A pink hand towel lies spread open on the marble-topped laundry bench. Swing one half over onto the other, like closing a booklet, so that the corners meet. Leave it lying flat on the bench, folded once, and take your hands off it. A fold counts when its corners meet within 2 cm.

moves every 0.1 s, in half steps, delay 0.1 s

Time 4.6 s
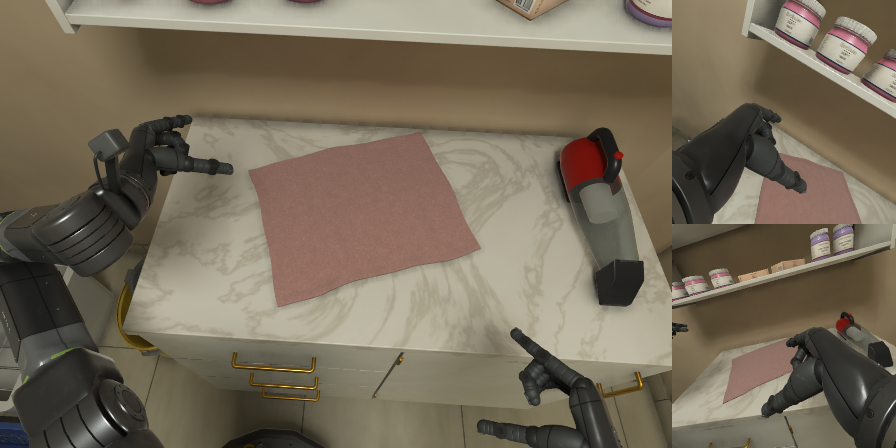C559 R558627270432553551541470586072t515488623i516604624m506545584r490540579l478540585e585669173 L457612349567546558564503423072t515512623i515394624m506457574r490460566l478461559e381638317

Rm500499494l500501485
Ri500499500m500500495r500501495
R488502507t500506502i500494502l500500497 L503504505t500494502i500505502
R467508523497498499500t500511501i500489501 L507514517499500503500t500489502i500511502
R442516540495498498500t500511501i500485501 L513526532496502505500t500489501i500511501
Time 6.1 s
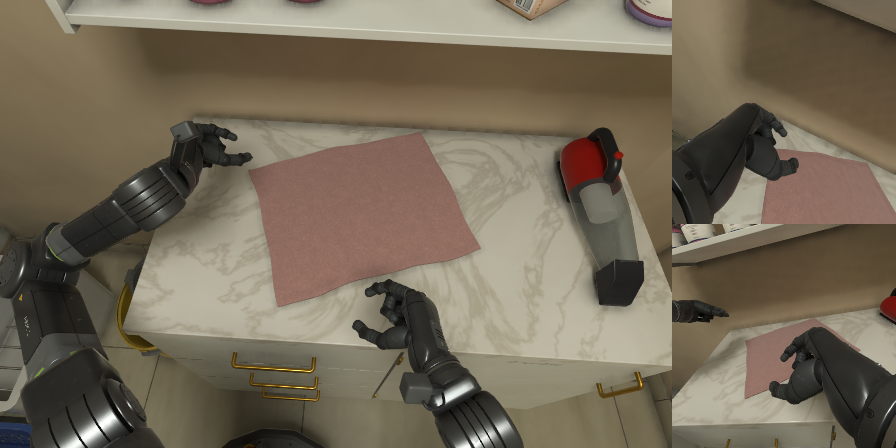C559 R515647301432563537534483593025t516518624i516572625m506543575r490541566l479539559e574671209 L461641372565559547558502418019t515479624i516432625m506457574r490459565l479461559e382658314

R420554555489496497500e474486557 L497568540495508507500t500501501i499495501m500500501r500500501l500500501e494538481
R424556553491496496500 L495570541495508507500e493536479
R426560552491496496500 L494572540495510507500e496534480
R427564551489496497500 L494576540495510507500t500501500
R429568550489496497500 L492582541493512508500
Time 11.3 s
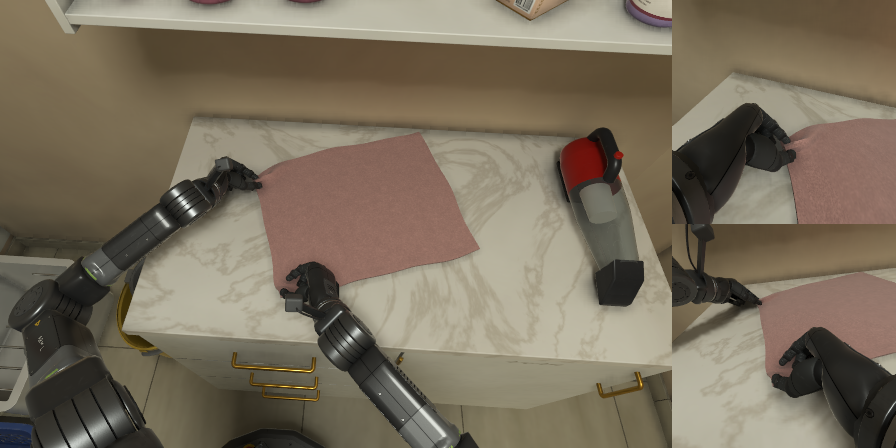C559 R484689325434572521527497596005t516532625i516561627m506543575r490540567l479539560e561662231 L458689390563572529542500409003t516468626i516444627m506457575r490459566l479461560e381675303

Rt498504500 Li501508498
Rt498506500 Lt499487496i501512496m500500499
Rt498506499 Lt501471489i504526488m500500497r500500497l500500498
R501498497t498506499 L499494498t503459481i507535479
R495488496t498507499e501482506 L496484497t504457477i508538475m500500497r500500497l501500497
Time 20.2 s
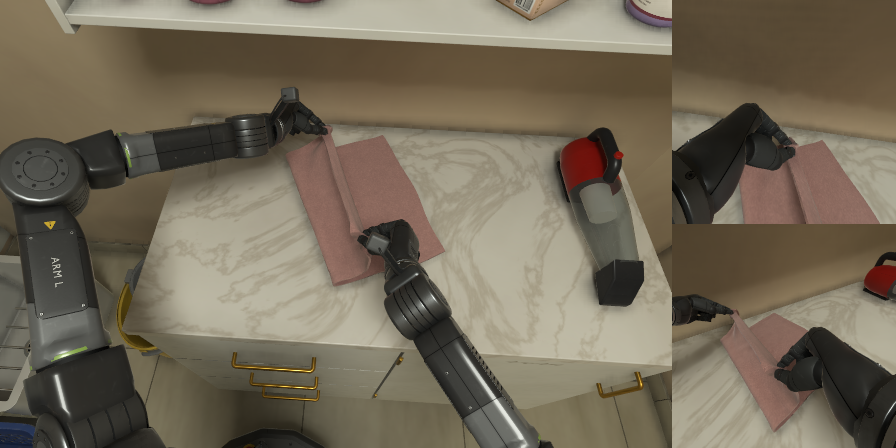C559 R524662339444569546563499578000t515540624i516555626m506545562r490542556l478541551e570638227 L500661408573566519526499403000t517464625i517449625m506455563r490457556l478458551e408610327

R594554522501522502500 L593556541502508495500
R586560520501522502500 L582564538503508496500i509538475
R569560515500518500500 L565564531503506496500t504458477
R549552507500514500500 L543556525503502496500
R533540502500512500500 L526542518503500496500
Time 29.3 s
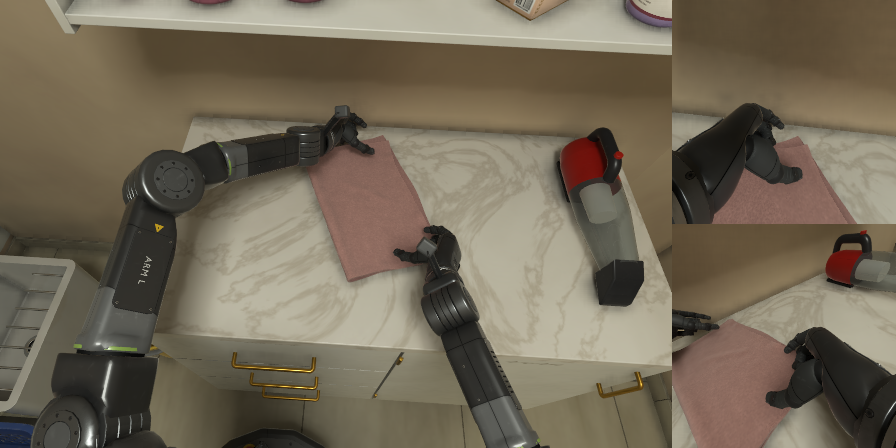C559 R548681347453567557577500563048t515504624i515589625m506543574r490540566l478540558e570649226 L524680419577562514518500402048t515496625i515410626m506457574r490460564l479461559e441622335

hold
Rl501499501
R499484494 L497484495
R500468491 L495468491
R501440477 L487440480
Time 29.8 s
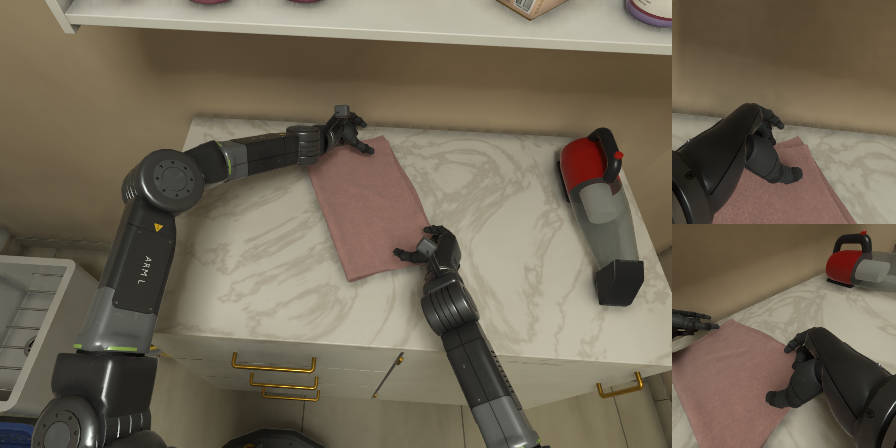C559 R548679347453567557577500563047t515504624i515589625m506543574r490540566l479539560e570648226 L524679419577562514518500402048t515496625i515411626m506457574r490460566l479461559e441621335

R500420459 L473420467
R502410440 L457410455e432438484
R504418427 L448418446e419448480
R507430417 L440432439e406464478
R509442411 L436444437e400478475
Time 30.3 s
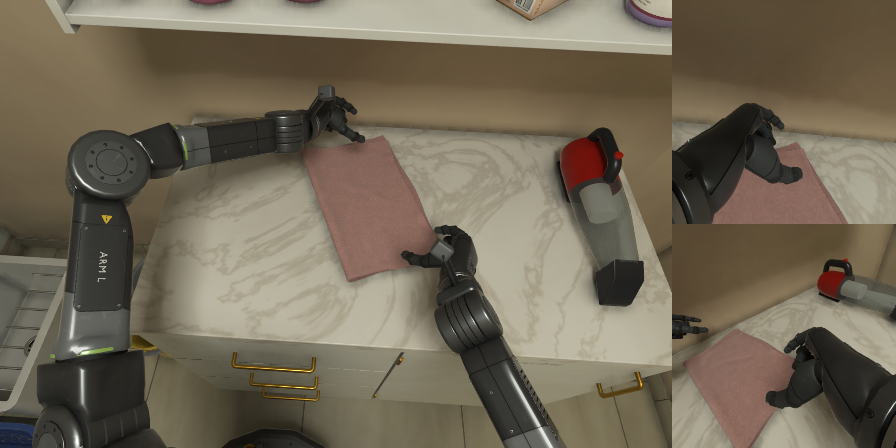C559 R549661335454567558578500563047t515504624i515589625m506543574r490540566l479539560e577639218 L516661410577562515519500402048t515496625i515411626m506457574r490460566l479461559e427609331

R507452412 L437452439e408484473
R506462419 L443462445
R506472431 L452472453
R505480447 L461482462
R502486467 L476488477
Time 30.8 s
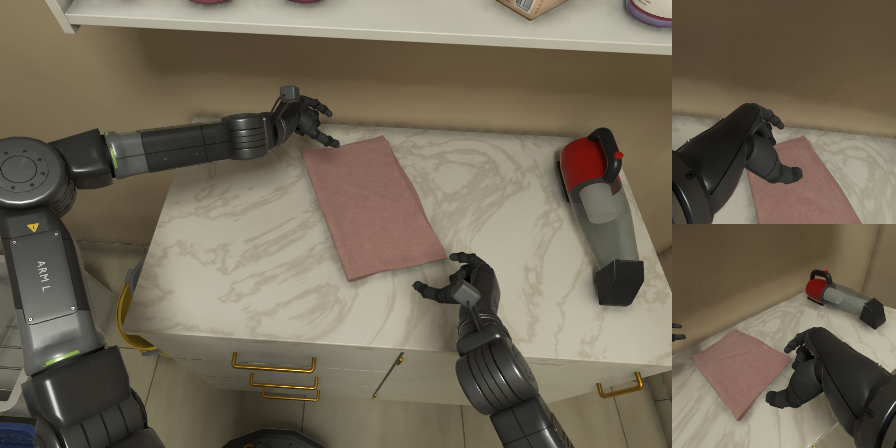C559 R550652316454567558578500563047t515504624i515589625m506543574r490540566l479539560e586634202 L502651397577562515519500402048t515496625i515411626m506457574r490460566l479461559e405606325

L489494488
R500498496
hold
L501496497
L508498502t500497500i500503500
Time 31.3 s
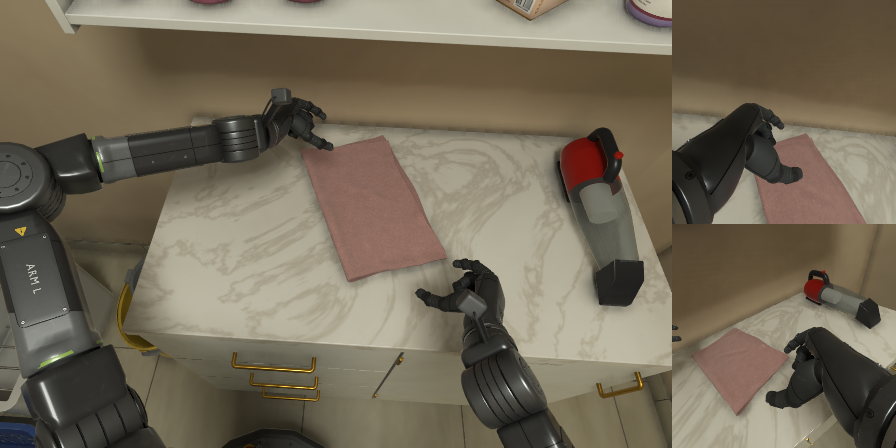C559 R551651313453567557578500563047t515504624i515589625m506543574r490540566l479539560e587634199 L500651395577562514518500402048t515496625i515411626m506457574r490460566l479461559e401608323

L525502516500498500500t500492500i500509500
L545514533498496501500t500490500i500511500
L564524547498494501500t500490500i500510500
L575536555498494501500t500493500i500505500
L577546554498492501500t500498500i500503500
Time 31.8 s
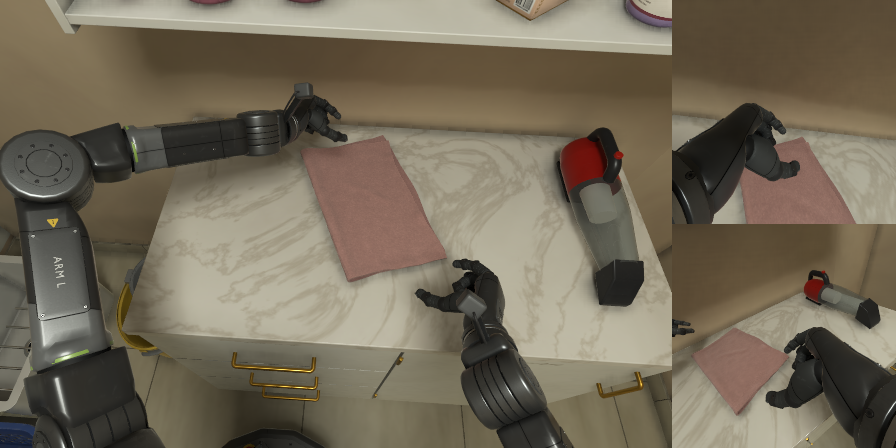C559 R551651313453567557578500563047t515504624i515589625m506543574r490540566l479539560e587634199 L509655403576563515521499402030t515485625i515423626m506457574r490460566l479461559e412605327

L571556550496492502500t500498500
L562566544496490502500t500498499i500505499
L552578538497488504500i500500499
L540590528496486505500i500499500
L528592519496488505500
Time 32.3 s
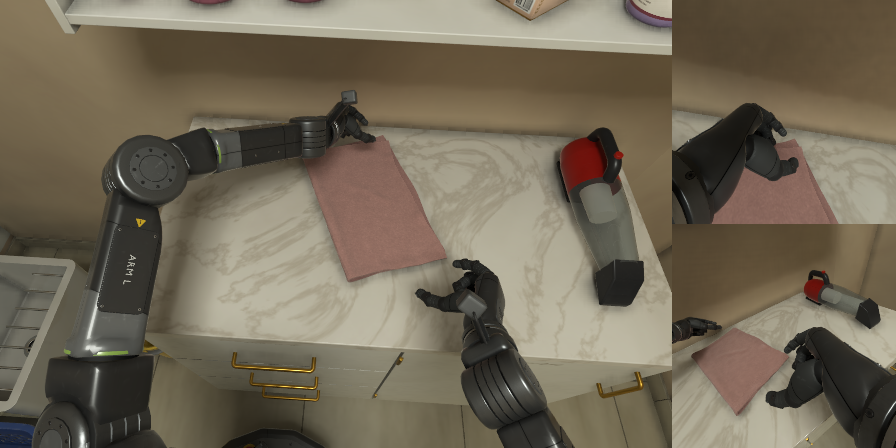C559 R551651313453567557578500563047t515504624i515589625m506543574r490540566l479539560e587634199 L525671415573565519528496404025t515481624i515426625m506457574r490460566l479461559e439611332

L515578510496492502500
L506558503e535536502
L500534500500496500500e526518497
L498518496e517508498
L498502496e508502498
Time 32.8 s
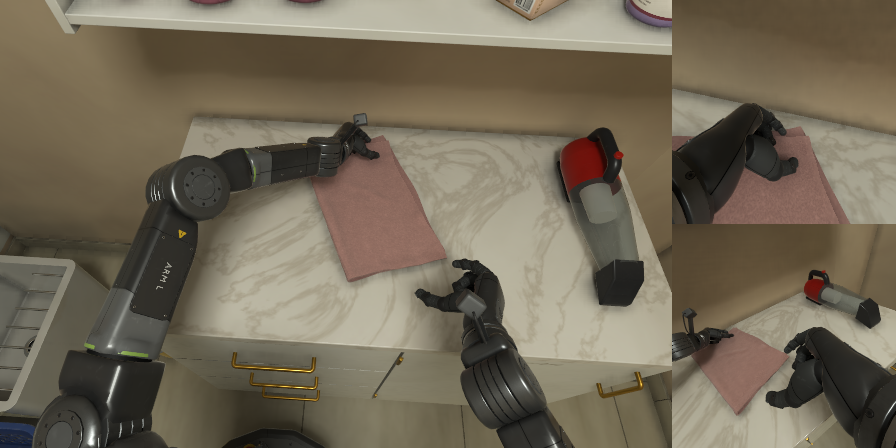C559 R551651313453567557577500563047t515504624i515589625m506543574r490540566l479539560e587634199 L528687417571567521533494406026t515481624i515425625m506457574r490460566l479461559e451622333

Le506504499
R501496497 Lt500501501l500500501
hold
hold
L502498495t500498500i500502500
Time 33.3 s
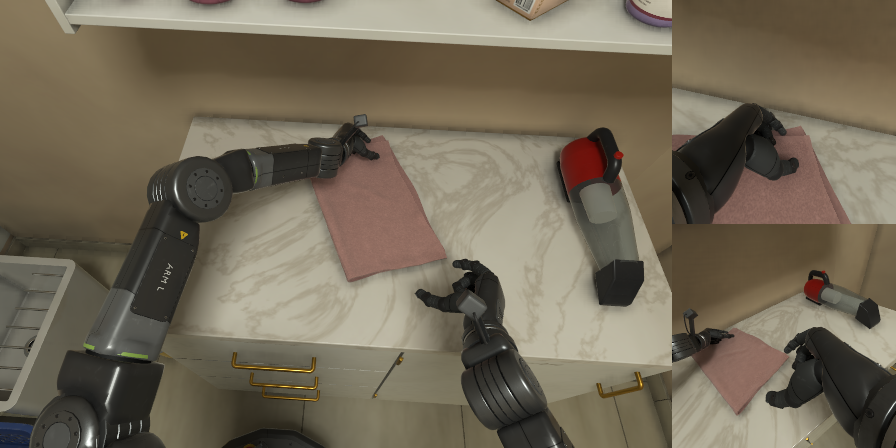C559 R551651313453567557577500563047t515504624i515589625m506543574r490540566l479539560e587633199 L528688417571567521533495406026t515482625i515425625m506457574r490460566l479461560e452621333

L501498493t500494500i500505500
L501498490
L501498490t500495500i500505500
L501498490t499495500i499505500e493508504
L501498490t499495500i499505500
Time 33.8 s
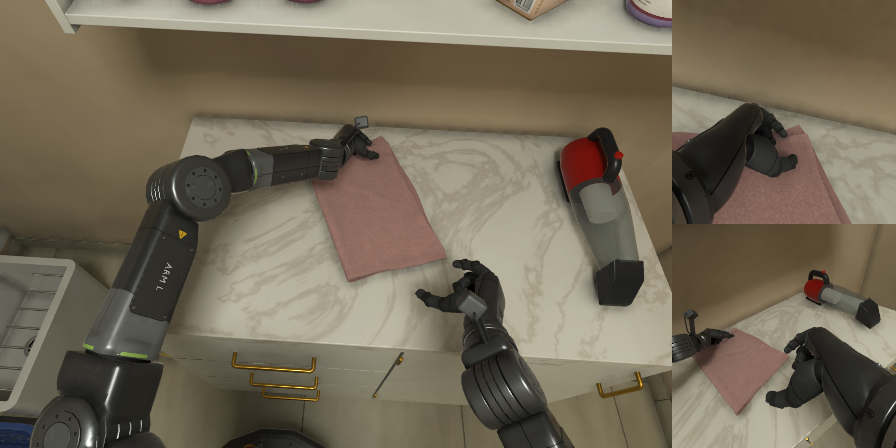C559 R551651313453567557577500563047t515504624i515589625m506543574r490540566l479539560e587633199 L528688416571567521533495406018t516476625i515430626m506457574r490460566l479461560e451621333

L501498490t500495500i500506500
L502498492t500494500i501506500
L502498492t500495500i501506500
L503498489t499494500i500506500
L503496489t499494500i500506500
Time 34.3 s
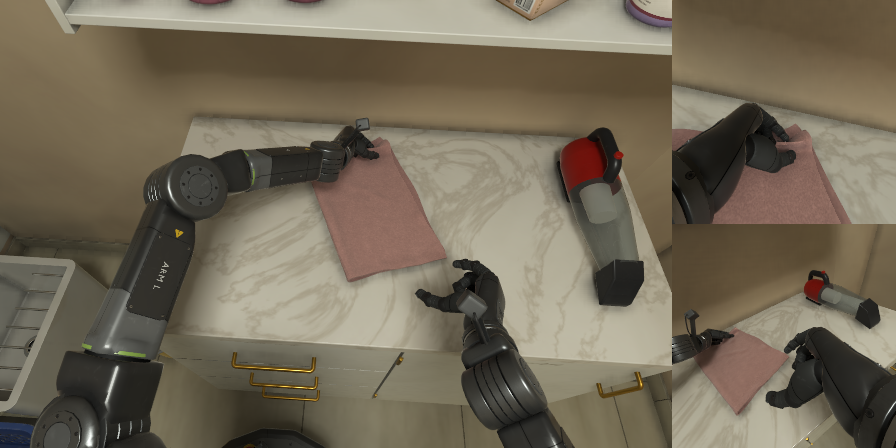C559 R551651313453567557577500563047t515504624i515589625m506543574r490540566l479539560e587634199 L529688415571567521533495406006t516468625i516438626m506457574r490460566l479461560e450621333

L501498490t500494500i501507500
L501498490t500493499i501507499
Lt500493499i501508499
L501496493t500492499i501506499
Li501505499
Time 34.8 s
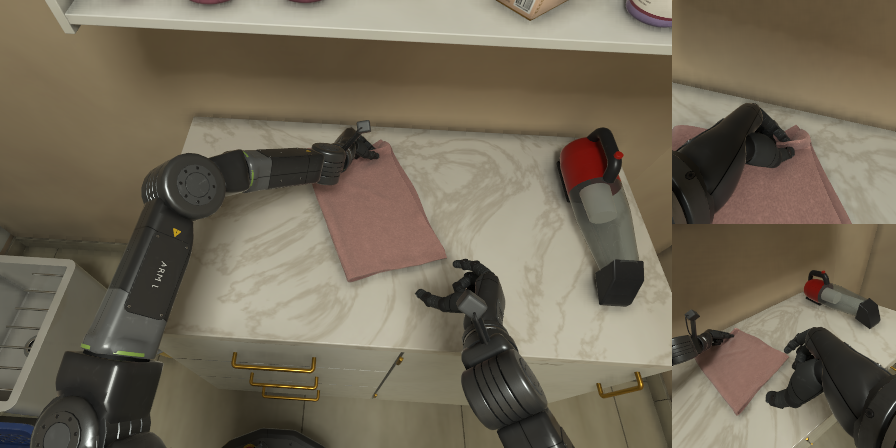C559 R551651313453567557577500563047t515504624i515589625m506543574r490540566l479539560e587634199 L529688413571567521534495406000t515463626i516444627m506457574r490460566l479461560e449621333

Lt501480493i503520493m500500499r500500499l500500498
Lt503465484i506534483m500500497r500500497l500500497
L501490497t506456474i510543473
L500482500t505456475m500500497r500500497l501500497
L500476500m500500497r500500497
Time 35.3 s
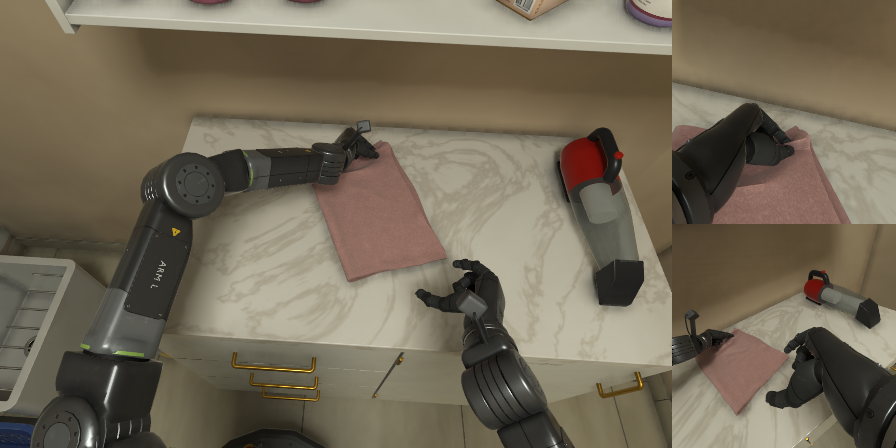C559 R551651313453567557577500563047t515504624i515589625m506543574r490540566l479539560e587634199 L529687413571567521533494406000t516461625i516446626m506457571r490460563l479461557e449620333

L498476501m500500497r500500497l501499498
L499484498m500500497r500500497l500500498
Lm500500497r500500497l500500498
Lm500500497l500500498
L499496498m500500497r500499498l500499498
Lm500499498
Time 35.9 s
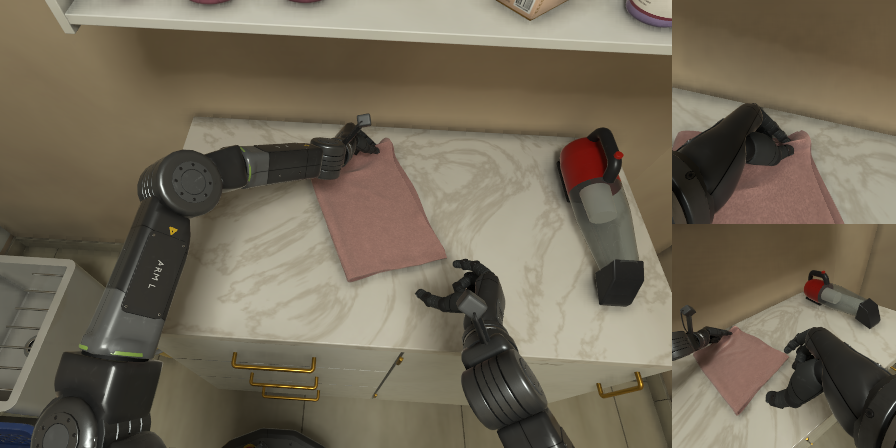C559 R551651313453567557577500563047t515504624i515589625m506543574r490540566l479539560e587634199 L529684413571567521534494406000t515461625i516445626m506457565r491460558l479460553e449619333

L500500496503500501500r499499499l500499499
L501506493m500499499r499499499l500499499
L501512493504500500500m500499499
L501514493505500502500r500499499l500499499
L500512496r500498499
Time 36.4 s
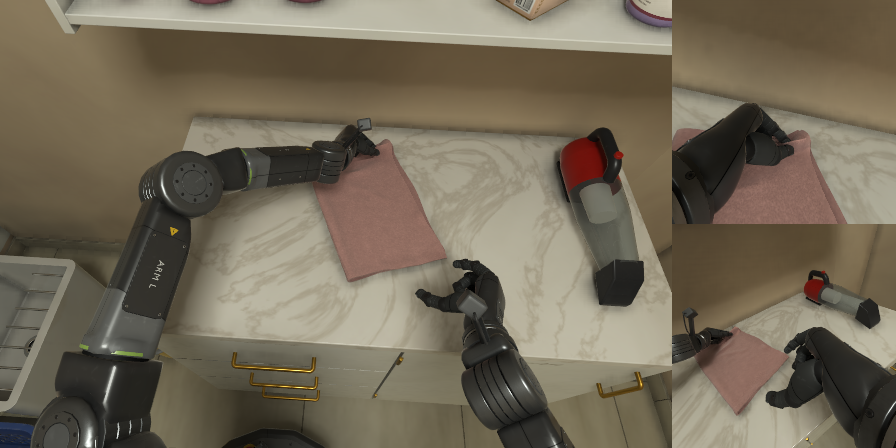C559 R551651313453567557577500563047t515504624i515589625m506543574r490540566l479539560e587634199 L529686413571567523533497406000t515461625i516445626m506455563r490458556l478458551e449620333

L500504496503500501500
hold
L500498496
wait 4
L500498496
hold
hold
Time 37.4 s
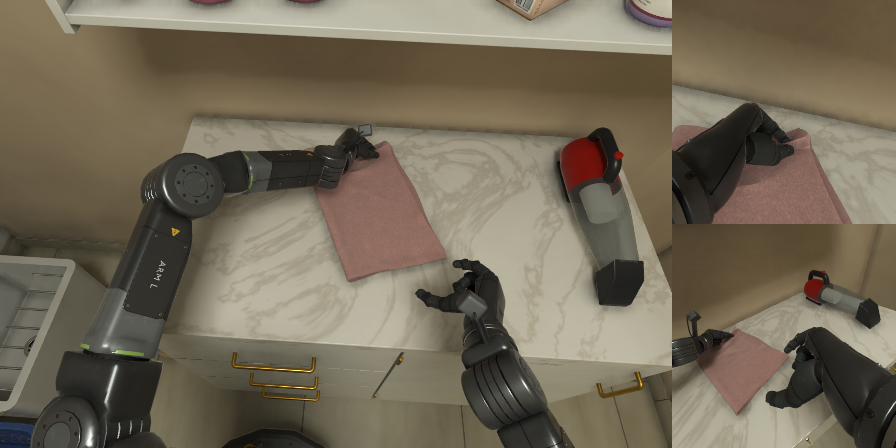C559 R551651313453567557577500563047t515504624i515589625m506543574r490540566l479539560e587634199 L529688413570567524533498406000t515461625i516445626m506455563r490457556l478458551e449621333

hold
L497498499t504462479i508539477m500500501r500500501l500500501
L496496502t502480490i504521490m500501505r500501502l501501503
L497496504t500503498i500498498m500500506r500501505l501502506
L497496504t499511499i499490499m500501508r500502505l501502507
L497498504t499512500i499489499m500501507l500501506
L497498504t499510500i498490499m500501504r500500502l500501504
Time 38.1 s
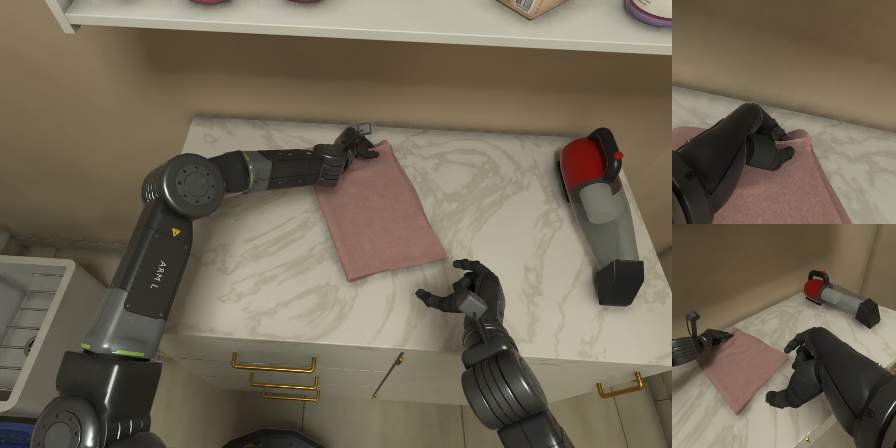C559 R551651313453567557577500563047t515504624i515589625m506543574r490540566l479539560e587634199 L529687414570567524534498406001t516465624i516442625m506456570r490458561l479460556e449621333

L497498504t500503500i499497500m500500502r500500502l500501503
L496496502r500500502
L496496502t501493500i501502500r500501503l501500500
Lt501487498i502509498m500500497r500501500l501500498
L499498498t501481495i502515496r500500497l501500497
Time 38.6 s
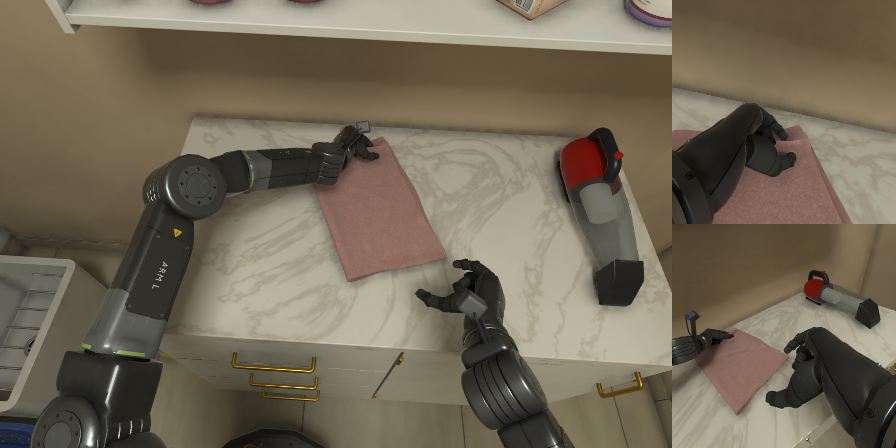C559 R551651313453567557577500563047t515504624i515589625m506543574r490540566l479539560e587634199 L528687415570567524534498406012t515471624i515434625m506457574r490459565l479462561e449622333

Lt501487496i502511497m500500497r500500497
Lt500496499i500503499m500500497r500500497l501500497
Lt500499500i499500500m500500497r500500497
Lt499501501i499499501m500500497l500500497
Lt500502501i500498501m500500497r500499498
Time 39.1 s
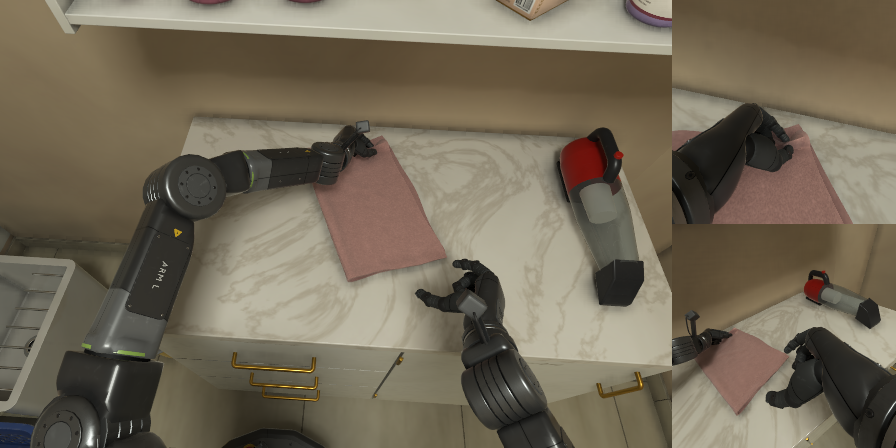C559 R551651313453567557577500563047t515504624i515589625m506543574r490540566l479539560e587634199 L528688415570567524534498406000t516461622i516441623m507456569r490460561l480461556e449622334

Lt500492498i501507498m500500499l500499499
Lt502478491i503521491
Lt504467482i506531483m500499499r499499499l500499499
Lt505468482i507531483m500499498r499499498l500499498
Lt505468482i507531483m500500497
Lm500500498r500499498l500499498
Lt505467481i507532482m500499498
Lr500499499l500499499
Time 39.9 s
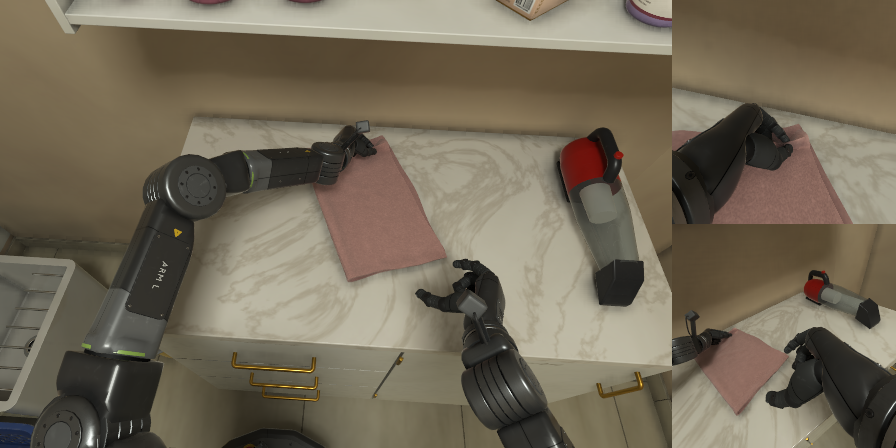C559 R551651313453567557577500563047t515504624i515589625m506543574r490540566l479539560e587634199 L528688415570567524533498406000t516459623i516443624m507456564r490458557l478459552e449622334

Ll500499499
hold
L499494498t505466481
L499490498
L496486502
L497486506i507533481
L496488509
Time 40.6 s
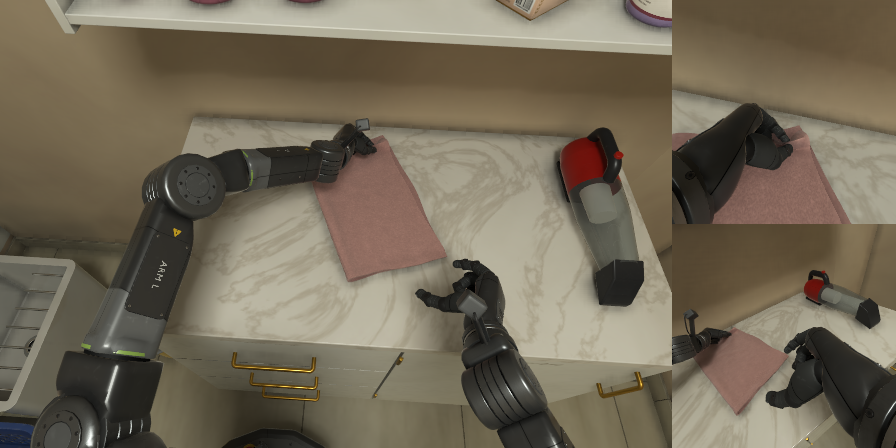C559 R551651313453567557577500563047t515504624i515589625m506543574r490540566l479539560e587634199 L528686416570567524533498406000t516459623i516443624m507455563r490457556l478458551e449621333

L497492506
L496494505
hold
hold
hold
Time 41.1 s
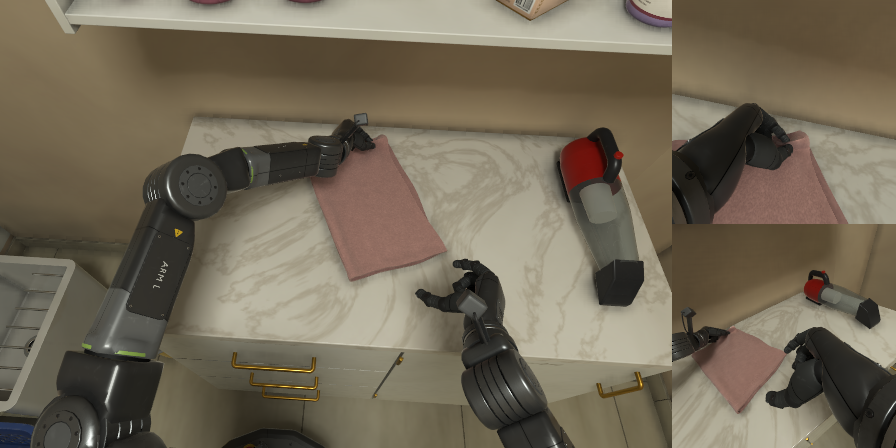C559 R551651313453567557577500563047t515504624i515589625m506543574r490540566l479539560e587634199 L527685418570567524534498406000t516459623i516443624m507455563r490457556l478458551e450621333

hold
hold
hold
hold
hold
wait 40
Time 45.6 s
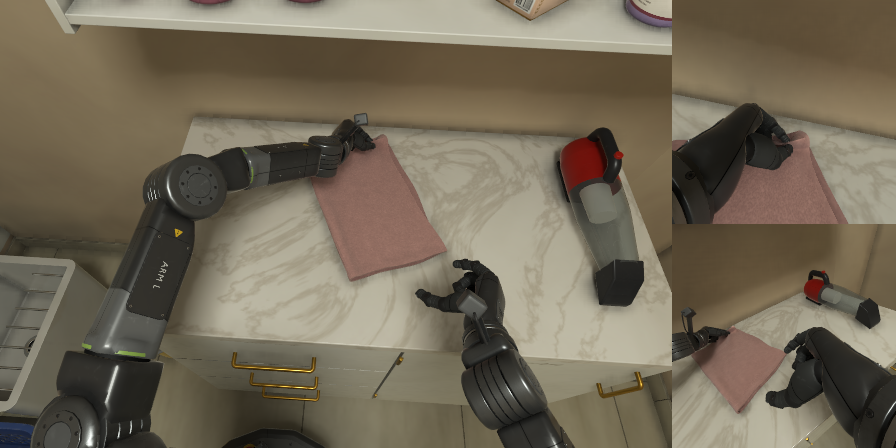C559 R551651313453567557577500563047t515504624i515589625m506543574r490540566l479539560e587634199 L527685418570567524534498406000t515460623i516444624m507455563r490457556l478458551e450621333

hold
hold
hold
hold
hold
hold
hold
hold
hold
hold
hold
Lt505465480
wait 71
Lt504472486i505526487m500501501r500500501l500501501
Lt501496497i501504497m500501505r500503503
Lt500519501i499482501m500500506r500503506l501503505
Lt500526501i499477502m499501509r500501505l501501505
Lt500525501i499477502r500500504l501501504
Lt499512500i499491500m500501505
Lt500503500m500500502r500500502l500500502
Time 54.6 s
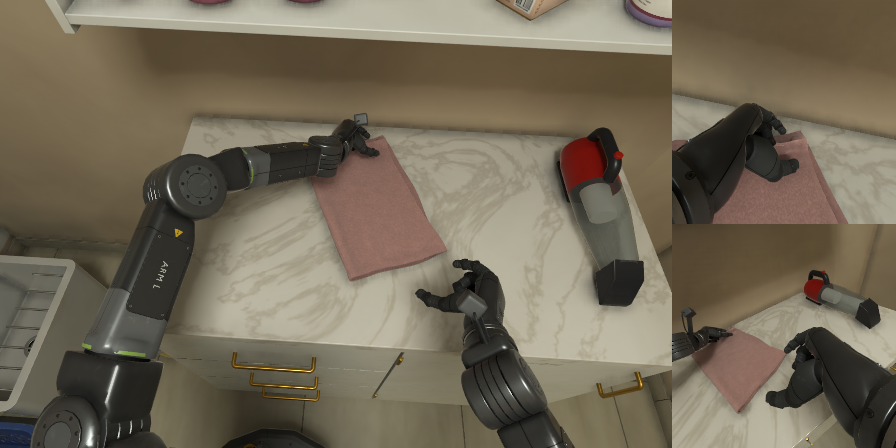C559 R551651313453567557577500563047t515504624i515589625m506543574r490540566l479539560e587634199 L527685418570567524534498406034t515487624i515420625m506457574r490460563l479461557e450621333

Lt500499500i500501500r500500502
Lr500500502l500500502
Lr500500502
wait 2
L499482494
L494464489
L484436479
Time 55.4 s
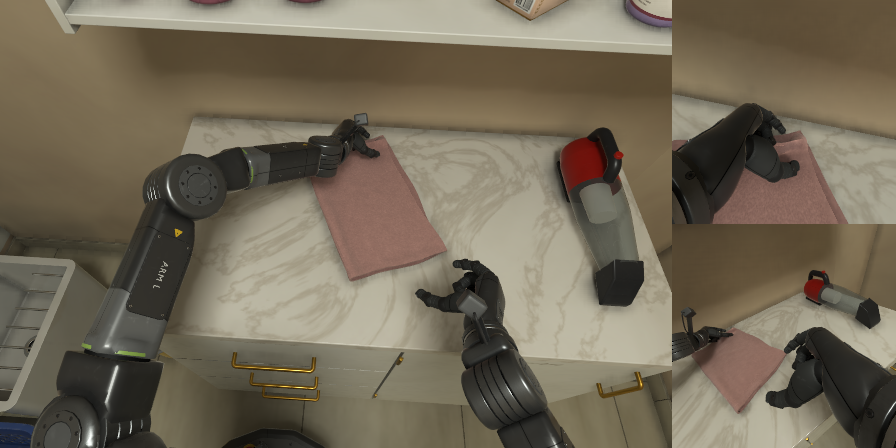C559 R551651313453567557577500563047t515504624i515589625m506543574r490540566l479539560e587634199 L527685418570567524533498406032t515486624i515420625m506457574r490460566l478461559e450621333

L473420467
L464414454
L456422444
L451430438e422448481
L447436436
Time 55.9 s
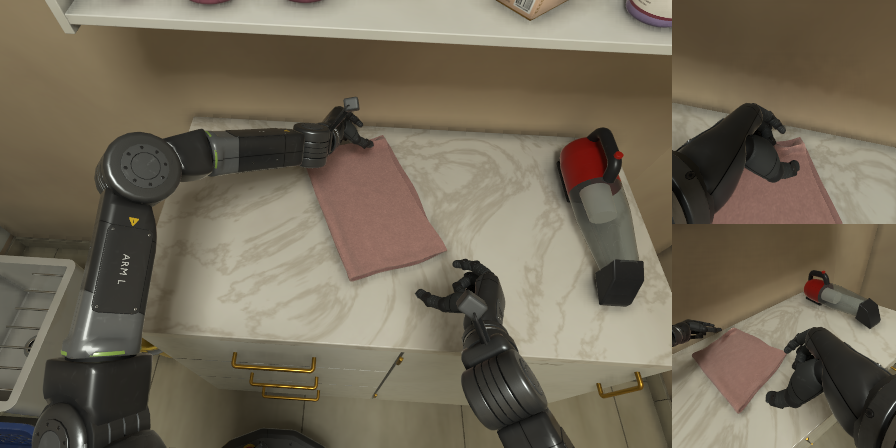C559 R551651313453567557577500563047t515504624i515589625m506543574r490540566l479539560e587634199 L519666408571567524534498406032t515486624i515420625m506457574r490460566l478461559e431605330

L445444432
L442448431
L445456436
L453464443
L463474452
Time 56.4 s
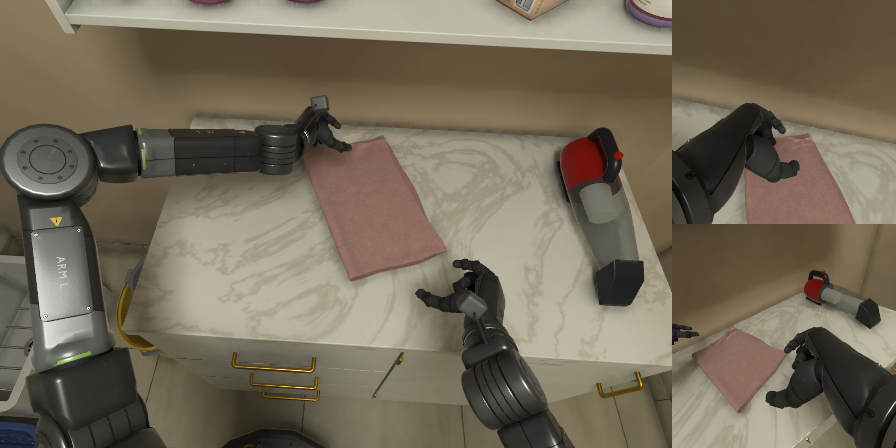C559 R551651313453567557577500563047t515504624i515589625m506543574r490540566l479539560e587634199 L507654394571567524534498406032t515486624i515420625m506457574r490460566l478461559e414601325

L470480462
L483488477
hold
L500496496
hold
